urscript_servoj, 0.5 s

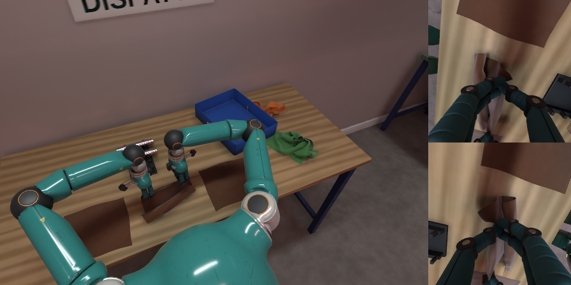R joints 105 61 -62 117 99 -97 -109, 428 -124 89, 0 0 -100, -99 -16 0, 0, tips 0 -4 146, 12 4 147, -12 3 147. L joints 126 48 -86 107 -73 81 90, 432 21 89, -1 0 -100, 99 10 -1, 0, tips 0 7 145, 12 2 145, -12 -5 147. Torso joints 410. Base. Camera -181 104 977, 58 -37 -72, -53 -85 1
servoj([1.8314, 1.0718, -1.0898, 2.0481, 1.7198, -1.6892, -1.9019]) # right
rq_move(255) # right
set_thumb([0.000, -0.004, 0.146]) # right
set_index([0.012, 0.004, 0.147]) # right
set_middle([-0.012, 0.003, 0.147]) # right
servoj([2.2027, 0.8290, -1.4965, 1.8596, -1.2767, 1.4194, 1.5744]) # left
rq_move(255) # left
set_thumb([0.000, 0.007, 0.145]) # left
set_index([0.012, 0.002, 0.145]) # left
set_middle([-0.012, -0.005, 0.147]) # left
set_torso([0.410])
set_base([0.000, 0.000, 0.0000])

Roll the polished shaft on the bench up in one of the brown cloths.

servoj([1.8241, 1.0932, -1.0790, 2.1054, 1.7395, -1.6883, -1.8561]) # right
set_thumb([0.000, 0.030, 0.121]) # right
set_index([0.012, -0.024, 0.130]) # right
set_middle([-0.012, -0.023, 0.130]) # right
servoj([2.2393, 0.8512, -1.4950, 1.9703, -1.2544, 1.4017, 1.7188]) # left
set_thumb([0.000, -0.001, 0.142]) # left
set_index([0.012, 0.005, 0.144]) # left
set_middle([-0.012, 0.003, 0.144]) # left
